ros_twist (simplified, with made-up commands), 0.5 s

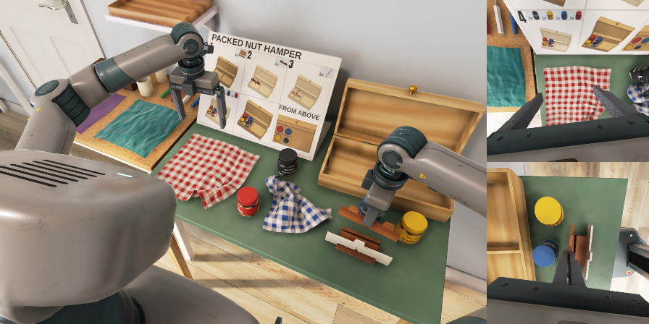R 519 -293 857, 0 0 -100, -97 25 0, 4. L 683 235 927, 0 0 -100, 0 -100 0, 128. Base. Camera 28 -169 1569, 61 26 -75, 33 -94 -5

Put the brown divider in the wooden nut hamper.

right_twist: {linear: {x: 0.188, y: 0.051, z: 0.068}, angular: {x: -0.07, y: 0.01, z: 0.16}}
right_gripper: {position: 0.000}
left_twist: {linear: {x: 0.001, y: 0.000, z: -0.001}, angular: {x: 0.00, y: 0.00, z: 0.00}}
left_gripper: {position: 0.128}
cmd_vel: {linear: {x: 0.000, y: 0.000}, angular: {z: 0.000}}
